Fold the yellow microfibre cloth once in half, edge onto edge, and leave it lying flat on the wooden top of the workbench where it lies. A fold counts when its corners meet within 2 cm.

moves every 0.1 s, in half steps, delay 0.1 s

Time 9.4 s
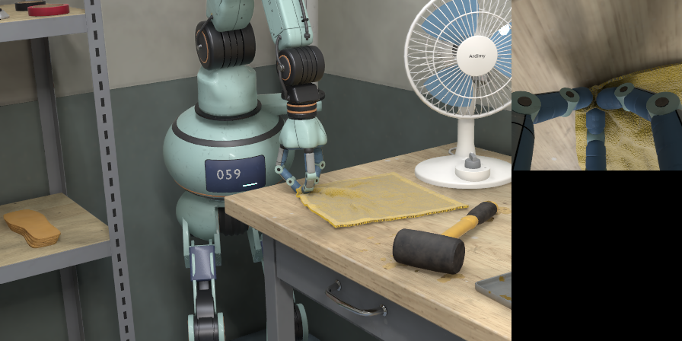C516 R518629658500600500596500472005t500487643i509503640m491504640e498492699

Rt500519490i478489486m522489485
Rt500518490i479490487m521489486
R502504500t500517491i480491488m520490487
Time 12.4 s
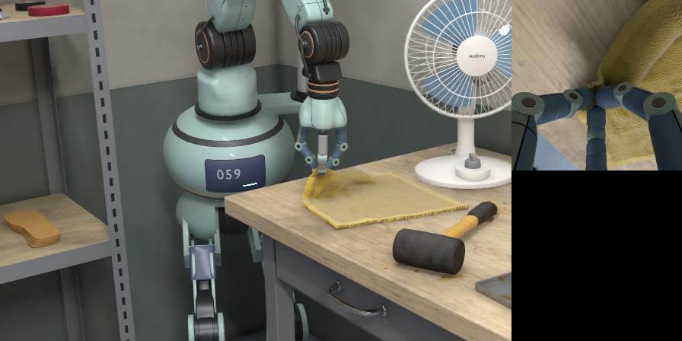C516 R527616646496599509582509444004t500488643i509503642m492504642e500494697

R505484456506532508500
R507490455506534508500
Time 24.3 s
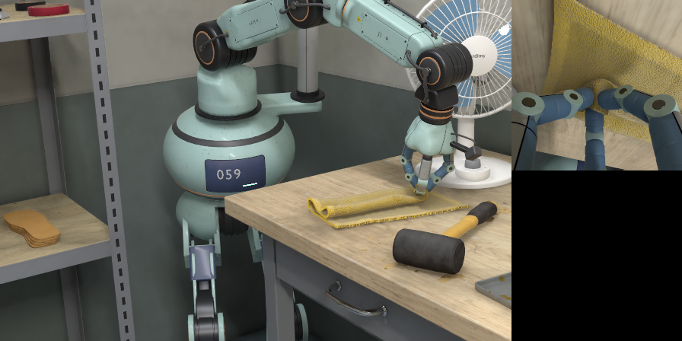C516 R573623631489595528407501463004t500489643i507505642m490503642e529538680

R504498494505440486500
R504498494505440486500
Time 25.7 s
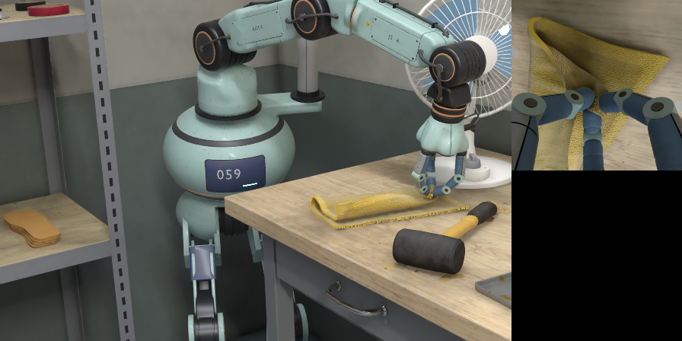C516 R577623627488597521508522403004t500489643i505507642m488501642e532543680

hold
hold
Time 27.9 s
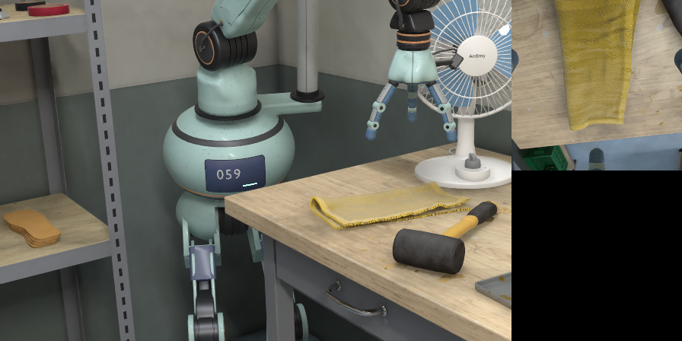C516 R566592627499600505479504402142t500417647i571541647m429541647e517507692

hold
hold
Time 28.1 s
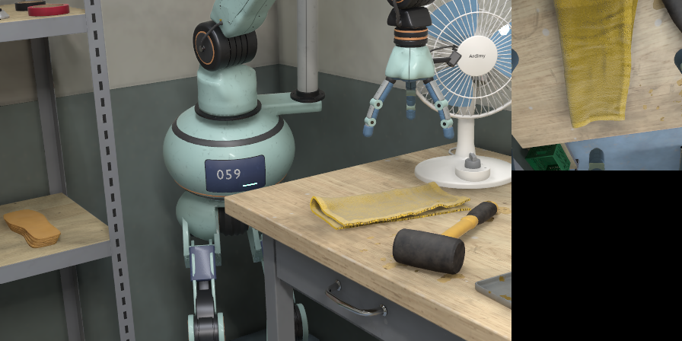C516 R566592627498600504478504403142t500417647i571541647m429541647e517507692

hold
hold
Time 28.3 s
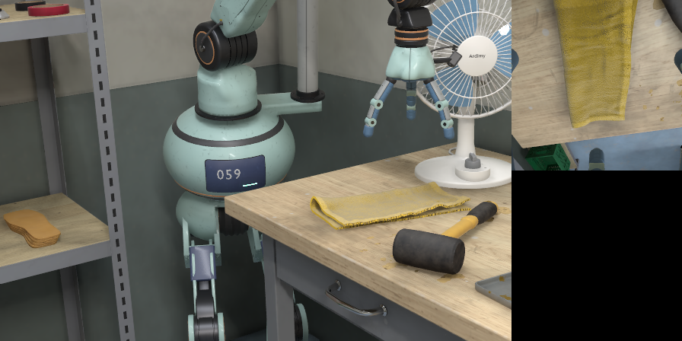C516 R566592627498600505478504402142t500417647i571541647m429541647e517507692

hold
hold
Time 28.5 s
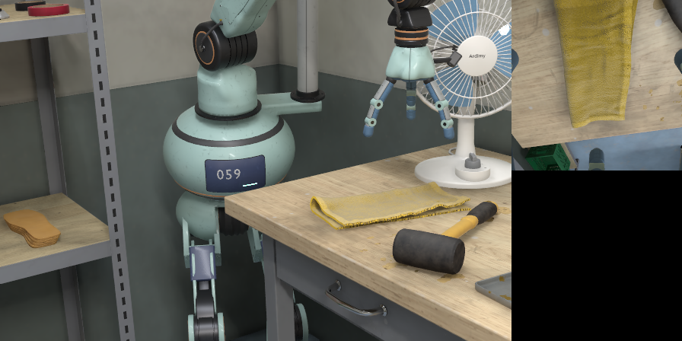C516 R566592627498600505478504402142t500417647i571541647m429541647e517507692

hold
hold
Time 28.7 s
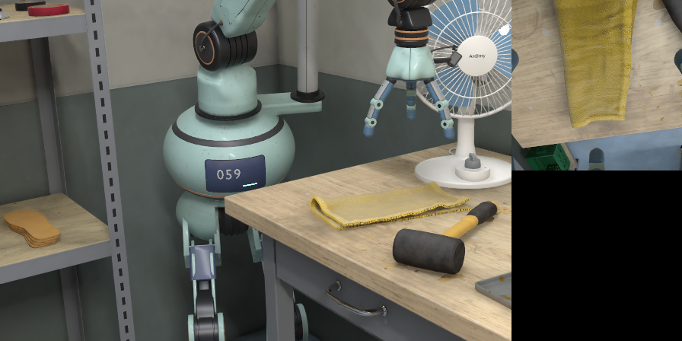C516 R566592627498600505478504402142t500417647i571541647m429541647e517507692

hold
hold
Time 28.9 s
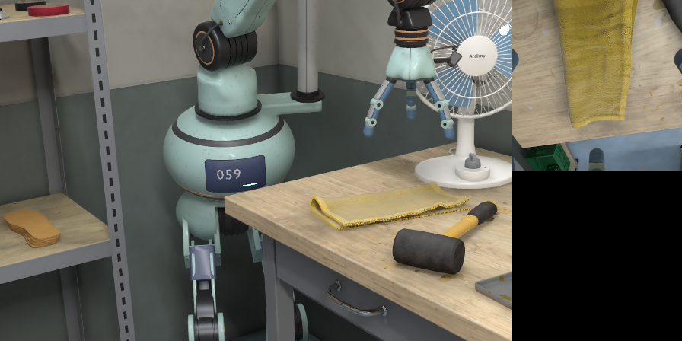C516 R566592627498600505478504402142t500417647i571541647m429541647e517507692

done
